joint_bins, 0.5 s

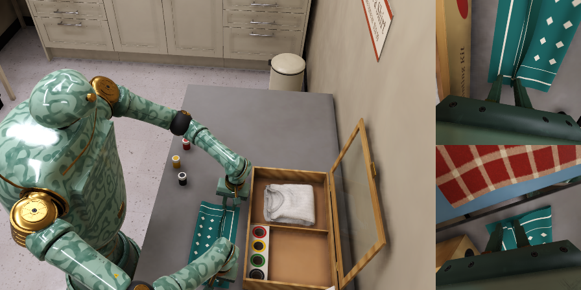R joints 77 28 -98 79 110 -85 -10, 482 -146 22, -14 7 -99, -99 6 14, 24. L joints 55 23 -59 75 97 -114 -12, 494 148 23, -13 -8 -99, -99 4 13, 24. Torso joints 351. Base. Camera 579 -725 1261, -10 69 -72, 99 13 -1

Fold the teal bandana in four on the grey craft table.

133 122 133 113 125 127 120 63 137 121 132 112 119 133 115 56 128 128 128 128
